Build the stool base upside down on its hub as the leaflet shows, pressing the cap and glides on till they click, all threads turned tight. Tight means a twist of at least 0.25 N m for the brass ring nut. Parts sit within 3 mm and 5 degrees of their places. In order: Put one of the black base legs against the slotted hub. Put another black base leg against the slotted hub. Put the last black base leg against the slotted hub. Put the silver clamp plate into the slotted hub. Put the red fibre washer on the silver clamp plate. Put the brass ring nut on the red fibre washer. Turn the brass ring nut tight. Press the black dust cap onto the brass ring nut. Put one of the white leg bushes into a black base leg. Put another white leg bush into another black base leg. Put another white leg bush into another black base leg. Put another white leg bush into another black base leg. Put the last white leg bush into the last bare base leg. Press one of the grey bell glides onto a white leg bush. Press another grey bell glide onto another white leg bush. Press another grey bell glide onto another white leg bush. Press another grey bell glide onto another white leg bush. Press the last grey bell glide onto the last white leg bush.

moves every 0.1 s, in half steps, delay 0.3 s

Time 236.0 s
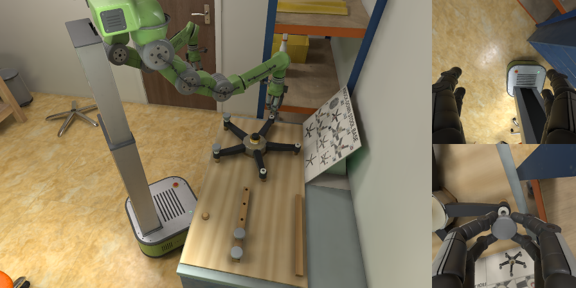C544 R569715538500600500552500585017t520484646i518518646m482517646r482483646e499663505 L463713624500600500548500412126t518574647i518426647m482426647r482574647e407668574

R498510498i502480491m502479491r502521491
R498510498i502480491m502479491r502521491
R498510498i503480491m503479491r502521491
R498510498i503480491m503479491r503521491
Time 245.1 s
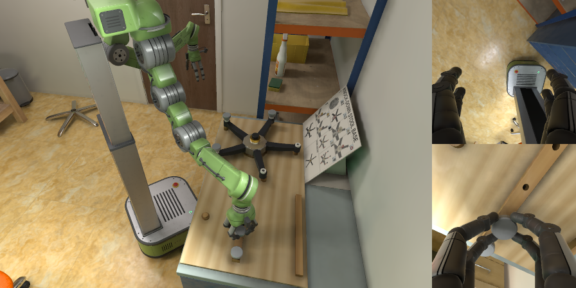C544 R518724377501600500591500541017t519485646i518518646m482519646r482482646e473671440 L464713624500600500548500412126t518574647i518426647m482426647r482574647e407668575

R567468605502494502500
R572484610502494502500
R570494610502494500500m500469485r500531484e523492545 Le500502500
R570496610502494500500
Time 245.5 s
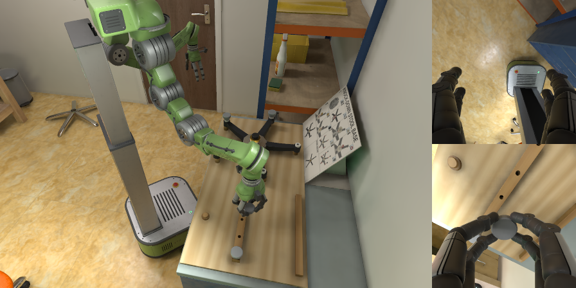C544 R529709393501600498590500544016t519485646i518517646m482518646r482483646e477669448 L463713624500600500548500412126t518574647i518426647m482426647r482574647e407668574

R569500613502494500500
R571500612502494500500
R570498610502494498500
R570496610502494498500
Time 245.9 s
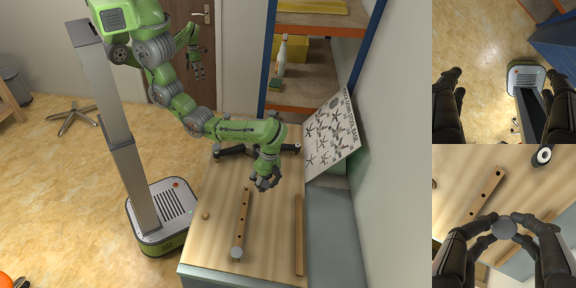C544 R545708417500600499588501548016t519485646i518517646m482518646r482483646e483668457 L464713624500600500548500412126t518574647i518426647m482426647r482574647e407668574

R568498611502494500500
R568498609502494500500
R570496608502494498500
R570496610500494498500
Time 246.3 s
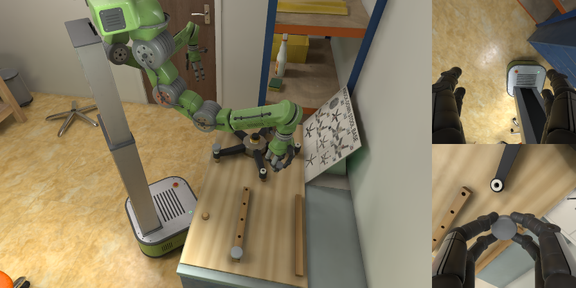C544 R562708441500600499586501552016t519485646i518517646m482518646r482483646e492666465 L464713624500600500548500412126t518574647i518426647m482426647r482574647e407668574

R570496610500494498500
R568498607502494498500
R560506596
R549514577501496496500
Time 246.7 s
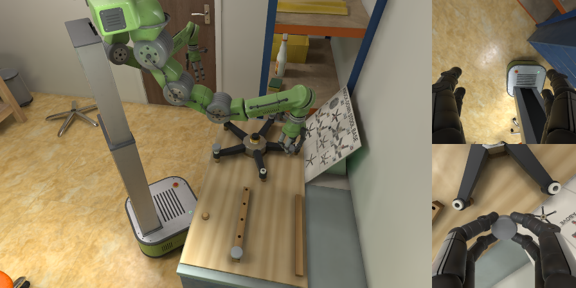C544 R578708465499600499583502555016t519485646i518517646m482518646r482483646e505661474 L464713624500600500548500412126t518574647i518426647m482426647r482574647e407668574

R530524548
R511528520
R501520504
hold
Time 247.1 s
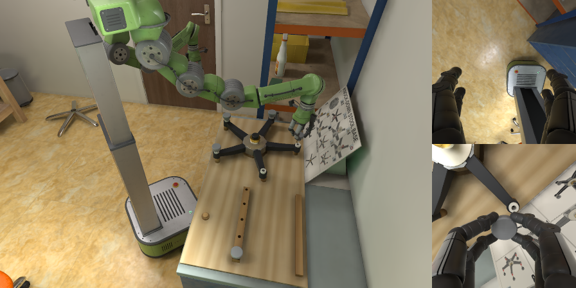C544 R590711484499600499581501558016t519485646i518517646m482518646r482483646e514653481 L464713624500600500548500412126t518574647i518426647m482426647r482574647e407668574

Rt499514494i501478490m501478491r501523490
Ri501479490m501479491r501522490
Ri501478490m501478491r501523490
Ri501478490m501478491r501523490
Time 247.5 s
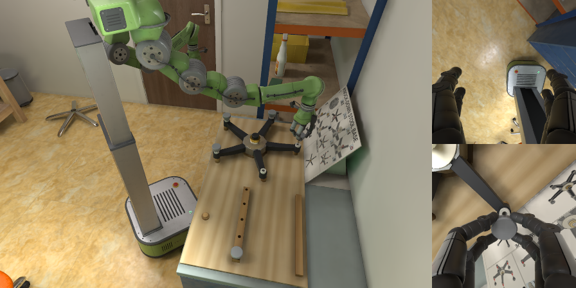C544 R591714485500600500581500558016t519485646i518517646m482518646r482483646e514654482 L463713624500600500548500412126t518574647i518426647m482426647r482574647e407668574

R496500503i501477490m501477491r501524490
R497502505
R497506505
R496508503i501477490m501477490r501523489
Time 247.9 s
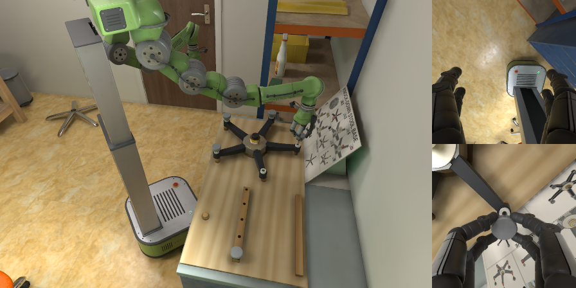C544 R591714485500600500581500558017t519485646i518517646m482519646r482483646e514654482 L464713624500600500548500412126t518574647i518426647m482426647r482574647e407668574

R496510501i501478490m501477490r501523489
R498508500i501478490m501477490r501523490
R498508498
R496508499i501477490m501477490r501523490
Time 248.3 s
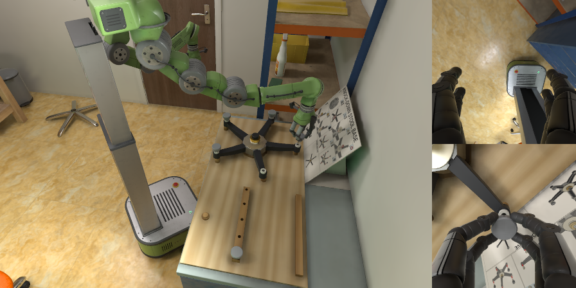C544 R591716486500600500581500558017t519485646i518517646m482519646r482482646e514654482 L464713624500600500548500412126t518574647i518426647m482426647r482574647e407668574

R496508501i501477490m501477490r501523490
R498508500i501477490m501477490r501523490
R498508500i501478490m501477490r501523490
R496508501i501478490m501477490r501523490
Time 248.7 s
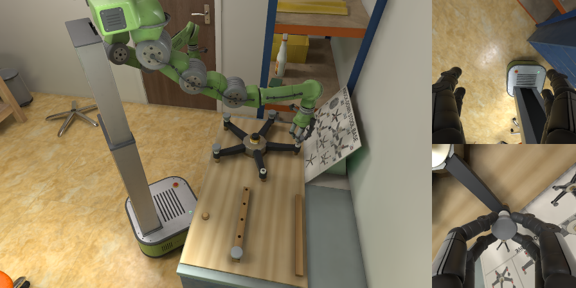C544 R591719485500600500581500558017t519485646i518517646m482519646r482483646e514654482 L464713624500600500548500412126t518574647i518426647m482426647r482574647e407668574

R496508501i501478490m501477490r501523490
R496510501i501477490m501477490r501523490
R496508499i501477490m501477490r501523490
R494508499i501477490m501477490r501523490
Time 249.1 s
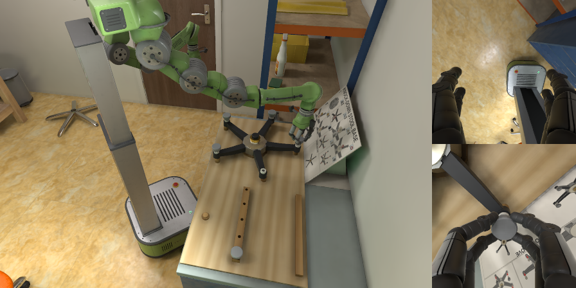C544 R591721486500600500581500558017t519485646i518517646m482519646r482483646e514654482 L464713624500600500548500412126t518574647i518426647m482426647r482574647e407668574

R492512499t499516493i501474488m501474488r501526488
R492516499t499519491i501471485m501471486r501529485
R492522499t499521490i501468483m501468484r501532483
R490526500i501469484m501468484r501532483
